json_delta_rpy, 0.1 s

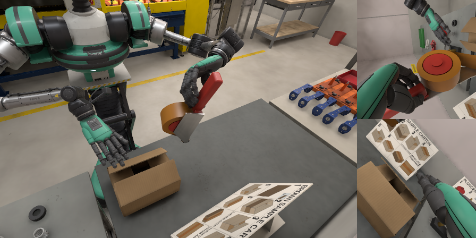R 446 -63 229, 12 2 -99, 94 32 12, 29, tips 55 104 74, 27 143 97, 4 153 102, -18 145 98, -39 122 86. L 584 192 467, 76 -33 -55, 34 94 -10, 16, tips 16 -37 124, 22 -69 125, 5 -67 125, -12 -64 121, -28 -66 109. Base. Camera 900 -62 796, -61 37 -70, 46 88 7

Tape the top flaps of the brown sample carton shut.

{"right": {"position": {"x": 3.8, "y": 20.3, "z": -9.5}, "rotation": {"roll": 0.5, "pitch": -1.9, "yaw": -0.4}}, "left": {"grip": 0.01}}
